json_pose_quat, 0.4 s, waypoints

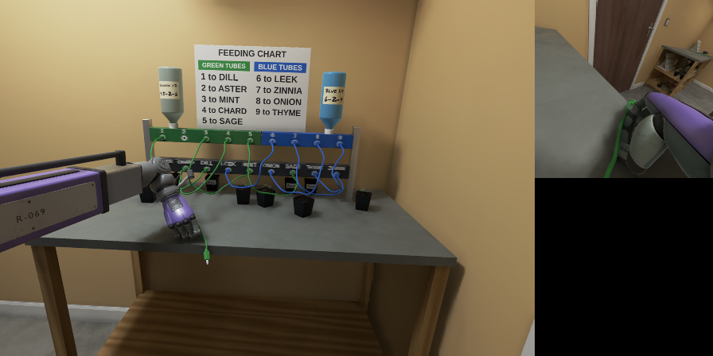R 627 -60 -3, 29 -23 -93, -61 -79 0, 0, tips 18 37 104, 19 59 104, 6 37 87, -9 31 79, -18 32 70. Base. Camera 27 -548 402, 88 39 -28, 42 -91 3
{"arm": {"position": [0.627, -0.060, -0.003], "rotation": [0.061, 0.930, -0.314, 0.179], "gripper": 0.000, "thumb": [0.018, 0.037, 0.104], "index": [0.019, 0.059, 0.104], "middle": [0.006, 0.037, 0.087], "ring": [-0.009, 0.031, 0.079], "little": [-0.018, 0.032, 0.070]}, "base": [0.000, 0.000, 0.000]}

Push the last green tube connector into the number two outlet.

{"arm": {"position": [0.630, -0.065, -0.003], "rotation": [0.061, 0.932, -0.308, 0.182], "gripper": 0.001, "thumb": [0.018, 0.037, 0.103], "index": [0.019, 0.058, 0.104], "middle": [0.007, 0.036, 0.087], "ring": [-0.009, 0.032, 0.077], "little": [-0.018, 0.033, 0.071]}}
